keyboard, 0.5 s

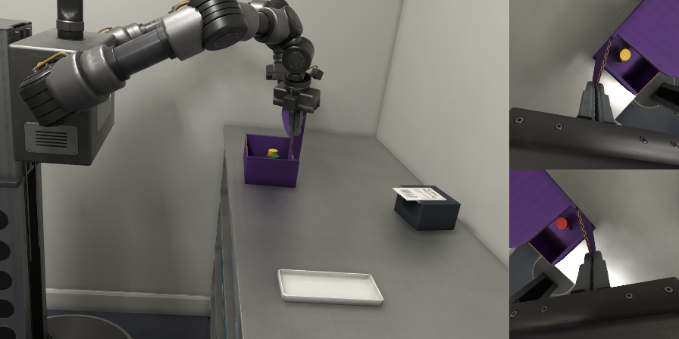R 147 360 1297, 12 96 24, 89 1 -46, 2. L 136 361 1612, 12 97 -23, -85 -2 -52, 2. Base. Camera 543, 4 35 94, 99 -11 0

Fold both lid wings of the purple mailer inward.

R> a17 r1 w14 e20 x2 L> a15 r1 s15 i1 q20 x2
